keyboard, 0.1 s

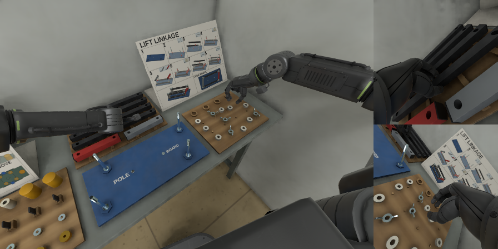R 182 423 481, 0 100 0, -79 0 61, 20, tips 13 23 104, 20 55 105, 5 55 105, -8 34 55, -17 33 50. L -279 513 417, -8 99 11, 56 14 -82, 15, tips 13 -26 104, 20 -54 105, 5 -54 105, -8 -34 52, -17 -33 47. Base. Head -20 50. Camera 544, 0 77 64, 100 0 0

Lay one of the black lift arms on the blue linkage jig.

L> d1 r9 s1 x15
